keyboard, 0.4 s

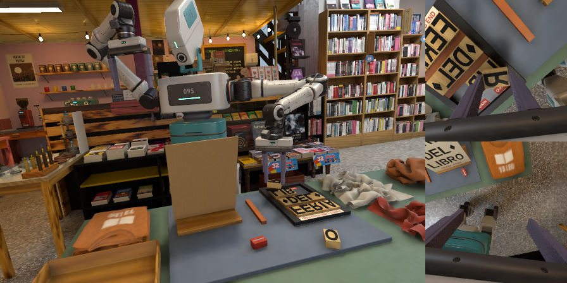R -295 -60 861, 0 100 0, -98 0 19, 128. L 211 334 798, -1 100 0, -90 -1 43, 50. Base. Camera 423, -2 20 98, 100 8 0

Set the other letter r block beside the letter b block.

L> d53 f4 w7 e32 x5
